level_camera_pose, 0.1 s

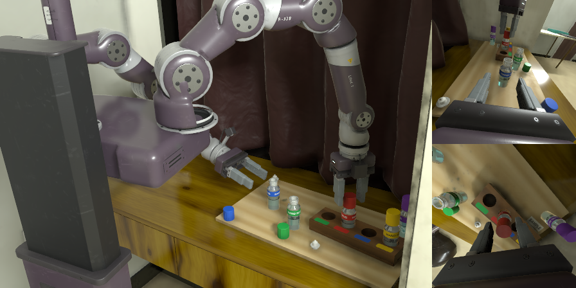R 294 649 1036, -1 100 0, 98 1 20, 48. L 73 687 1227, 71 27 -65, -67 0 -74, 57. Base. Camera 770, -3 42 91, 100 6 0
R573662509499600500598501520048 L518672557571527435433500426057 B500500500

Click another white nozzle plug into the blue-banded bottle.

R574660509
